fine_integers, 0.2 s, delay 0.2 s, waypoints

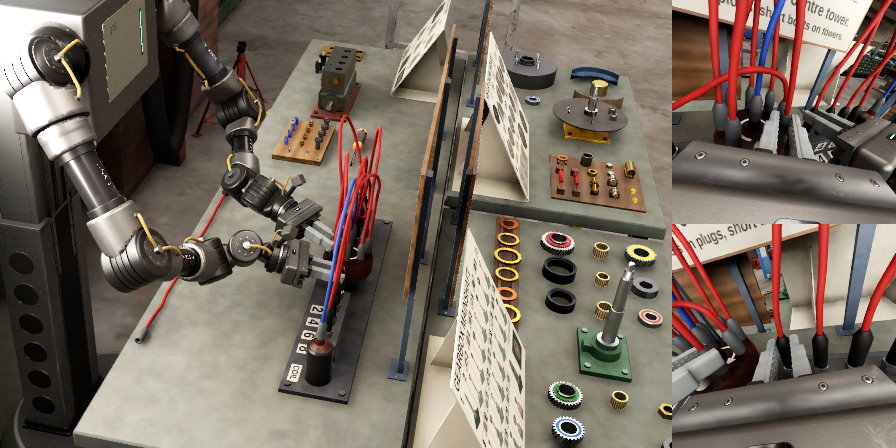R 620 -106 119, 96 16 -24, 17 -99 0, 17. L 590 -23 141, 89 -42 -18, -42 -91 0, 15. Base. Camera 810 -1589 1219, -11 83 -55, 98 18 7
62045,-10565,11879,-23890,-2065,-18680,1732,58983,-2297,14130,21683,-4818,18056,1494,0,0,0

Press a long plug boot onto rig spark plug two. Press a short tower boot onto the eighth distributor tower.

62169,-10534,11578,-24124,-2172,-18359,0,59031,-2390,13847,21924,-4937,17775,30,-23,1,-4
